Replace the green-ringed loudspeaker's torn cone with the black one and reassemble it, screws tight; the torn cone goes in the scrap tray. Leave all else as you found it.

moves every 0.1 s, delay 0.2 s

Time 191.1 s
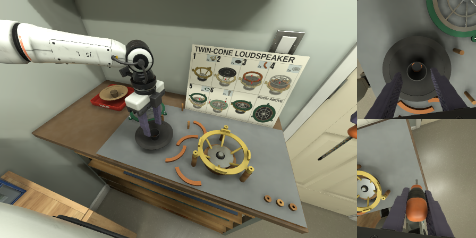C545 R592550293500600500572500431029e622499226 L477601335499600500548500588056e409517307 E515545

L499505501
L500510501
L500515501
L500518501
L500514500
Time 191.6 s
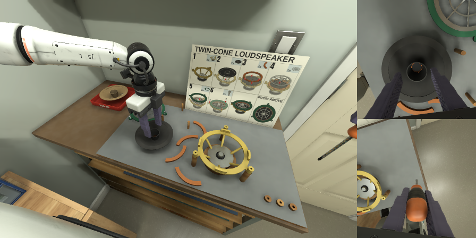C545 R592550293500600500572500431029e622499226 L477604335500600500548500587056e410519308 E515545

L500509500
L500504500
hold
hold
L500500500500500500497
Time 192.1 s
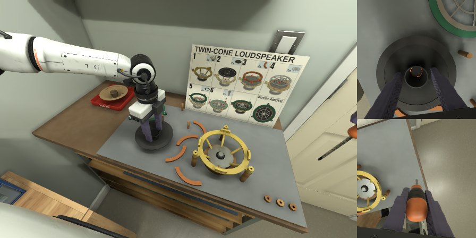C545 R592550293500600500572500431029e622499226 L477609335500600500548500587056e410521309 E515545

hold
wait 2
L500500500500500500497
hold
L500500500500500500497
hold
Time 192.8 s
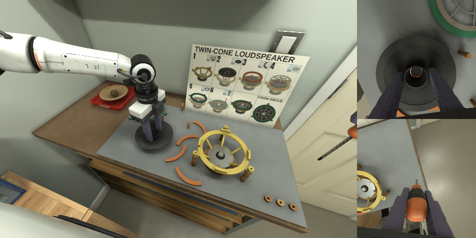C545 R592550293500600500572500431029e622499226 L477609335500600500548500588050e410521309 E515545

L500500500500500500497
hold
L500500500500500500497
hold
L500500499500500500497
hold
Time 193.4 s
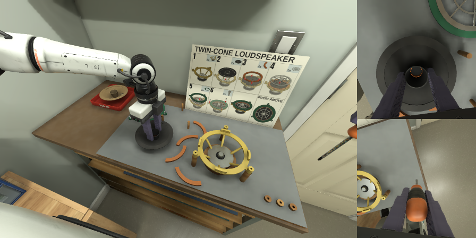C545 R592550293500600500572500431029e622499226 L477609335500600500548500588043e410521309 E515545

hold
hold
L501495500
L504489499
L514482495500498500500
L525476491500496500500e518484503
